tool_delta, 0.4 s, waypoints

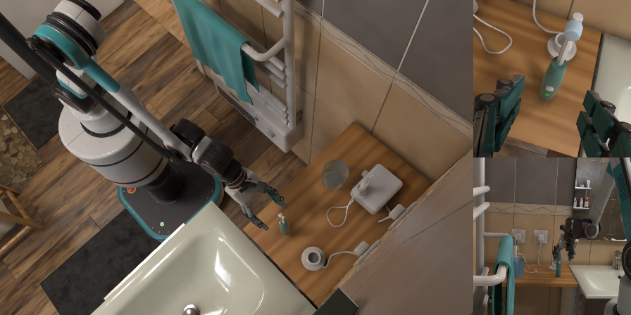R -68 1178 259, 48 78 -40, -65 1 -76, 71. Camera 1316, -13 93 34, 99 14 0

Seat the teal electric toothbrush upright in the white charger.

R503499585502503497493
